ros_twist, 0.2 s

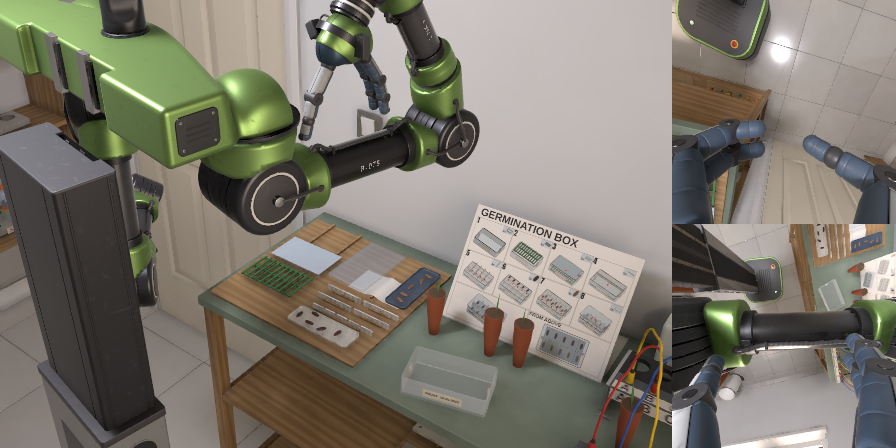R 245 -236 1644, 0 0 -100, 100 0 0, 126, tips 0 -75 146, 12 74 147, -12 74 147. L 215 517 996, 0 0 -100, -34 94 0, 35, tips 0 27 129, 12 -25 131, -12 -25 131. Base. Camera -473 -1021 2128, 56 63 -54, 74 -67 0

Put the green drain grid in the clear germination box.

right_twist: {linear: {x: 0.000, y: 0.000, z: 0.000}, angular: {x: 0.00, y: 0.00, z: 0.00}}
right_gripper: {position: 0.126}
right_thumb: {thumb_x: 0.000, thumb_y: 0.000, thumb_z: 0.000}
right_index: {index_x: 0.000, index_y: 0.000, index_z: 0.000}
right_middle: {middle_x: 0.000, middle_y: 0.000, middle_z: 0.000}
left_twist: {linear: {x: 0.000, y: 0.000, z: 0.000}, angular: {x: 0.00, y: 0.00, z: 0.00}}
left_gripper: {position: 0.035}
left_thumb: {thumb_x: 0.000, thumb_y: 0.000, thumb_z: 0.000}
left_index: {index_x: 0.000, index_y: 0.000, index_z: 0.000}
left_middle: {middle_x: 0.000, middle_y: 0.000, middle_z: 0.000}
cmd_vel: {linear: {x: 0.000, y: 0.000}, angular: {z: 0.00}}
